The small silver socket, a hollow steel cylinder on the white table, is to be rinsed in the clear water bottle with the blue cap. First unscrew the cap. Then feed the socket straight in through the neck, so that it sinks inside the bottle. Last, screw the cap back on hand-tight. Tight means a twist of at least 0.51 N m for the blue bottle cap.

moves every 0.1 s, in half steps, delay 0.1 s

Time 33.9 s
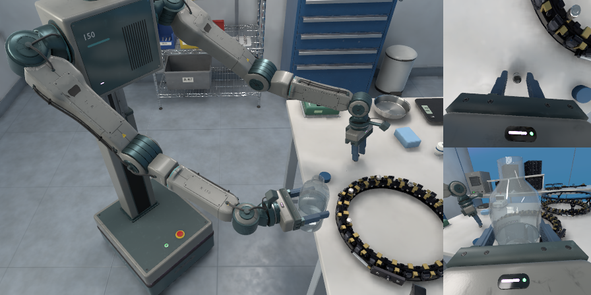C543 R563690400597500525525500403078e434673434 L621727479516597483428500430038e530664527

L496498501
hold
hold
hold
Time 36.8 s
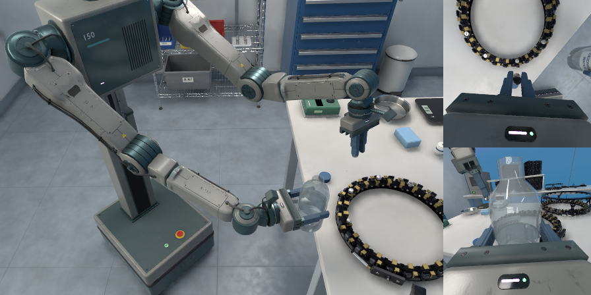C543 R563690400597500525525500403078e434673434 L595679435512597480414500449016e522656500

L413422410500516500500
L412424411500518500500
L406428410500518500500
L403438412500518500500
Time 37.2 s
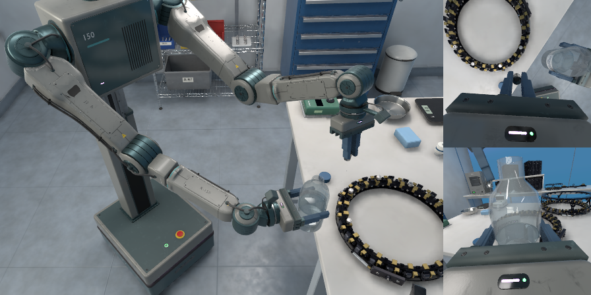C543 R563690400597500525525500403078e434673434 L583667420510597479410500457016e516651489

L397452411498518501500
L400468419500518500500
L409482427500518500500
L425490443499514498500
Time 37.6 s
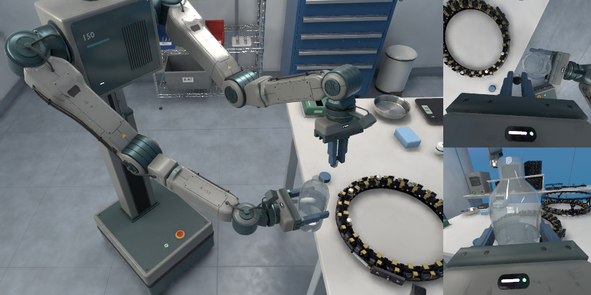C543 R563690400597500525525500403078e434673434 L568659406508597478406500466016e509647479

L445494461498510501500
L464496477498506501500
L480496490
hold
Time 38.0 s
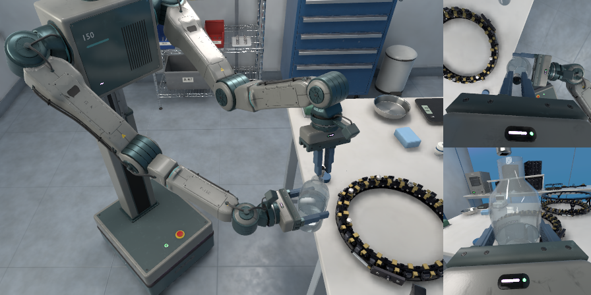C543 R563690400597500525525500403078e434673434 L558658398506597477404500472016e503646474

hold
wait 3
L495496503
hold
hold
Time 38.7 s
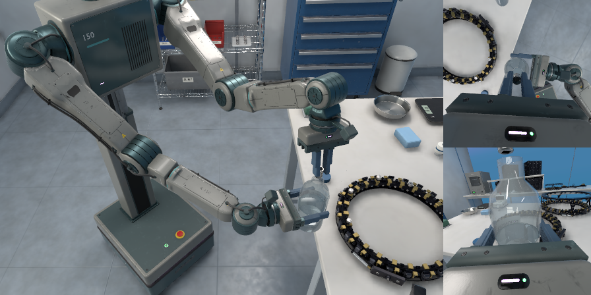C543 R563690400597500525525500403078e434673434 L557658397506597477404499473016e503646473

hold
L497508502
L497520502
L497528502
L497528502
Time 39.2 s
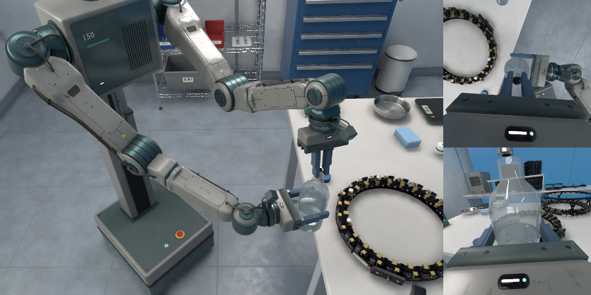C543 R563690400597500525525500403078e434673434 L557660397506597477404499473016e502647473

hold
L494516502
hold
L494512502500500500500
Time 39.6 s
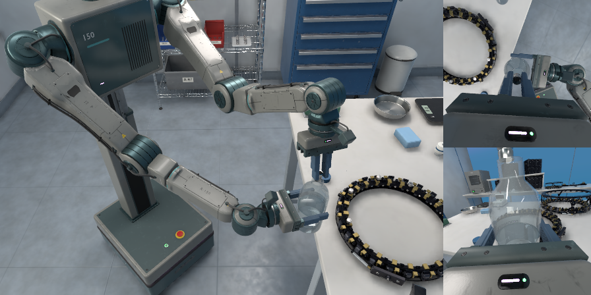C543 R563691400597501525525500403078e434673434 L557662397507597477404500473016e502648474

L495514503
hold
hold
L495504503
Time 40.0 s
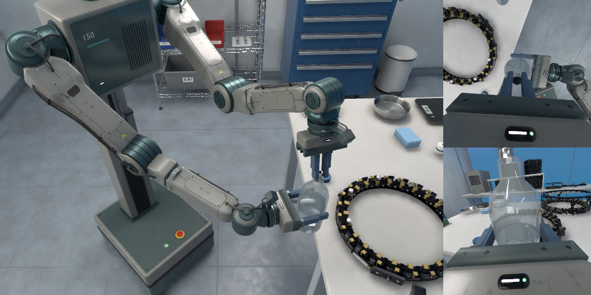C543 R563691400597501525525500403078e434673434 L557661397507597476404500473016e502648474

L494492502
L496486501
L494486499
L495488496
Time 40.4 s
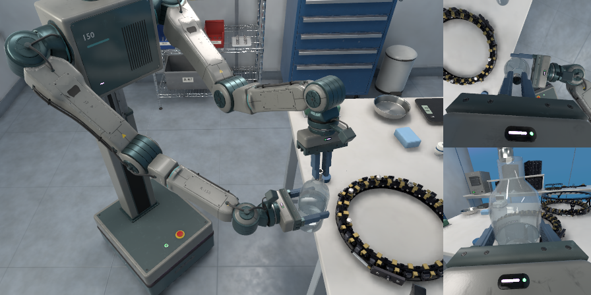C543 R563690400597500525525500403078e434673434 L557660397507597477404500473016e502647473

L494492495
L494498495
L496508498
L496516501
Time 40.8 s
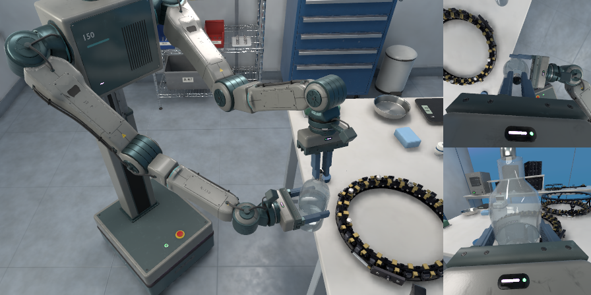C543 R563690400597500525525500403078e434673434 L557659396506597477404500473016e502646473

L497520502
L497514502
hold
hold
